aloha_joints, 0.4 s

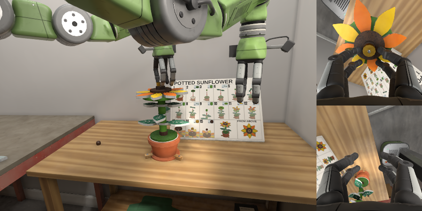R joints 20 -22 80 51 125 141 -75, 456 -337 278, 0 0 -100, -100 1 0, 49, tips 18 -33 147, 18 32 147, -18 32 146, -18 -32 147. L joints -27 15 55 38 53 -139 -56, 540 -41 301, 0 0 -100, 72 69 0, 37, tips 19 27 146, 18 -26 146, -18 -25 146, -18 25 146. Torso joints 831. Base. Camera -102 -366 402, 84 47 -26, 47 -88 -7
[-0.480, 0.264, 0.967, 0.660, 0.923, -2.423, -0.971, 0.29, 0.019, 0.027, 0.146, 0.018, -0.026, 0.146, -0.018, -0.025, 0.146, -0.018, 0.025, 0.146, 0.355, -0.385, 1.404, 0.892, 2.185, 2.463, -1.303, 0.39, 0.018, -0.033, 0.147, 0.018, 0.032, 0.147, -0.018, 0.032, 0.146, -0.018, -0.032, 0.147, 0.831, 0.000, 0.000, 0.000]

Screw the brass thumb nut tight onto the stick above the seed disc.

[-0.445, 0.215, 1.142, 0.471, 0.846, -2.303, -0.103, 0.29, 0.019, 0.027, 0.146, 0.018, -0.027, 0.146, -0.018, -0.025, 0.146, -0.018, 0.026, 0.146, 0.355, -0.386, 1.405, 0.892, 2.185, 2.463, -1.303, 0.39, 0.018, -0.033, 0.147, 0.018, 0.033, 0.147, -0.018, 0.032, 0.146, -0.018, -0.032, 0.147, 0.831, 0.000, 0.000, 0.000]
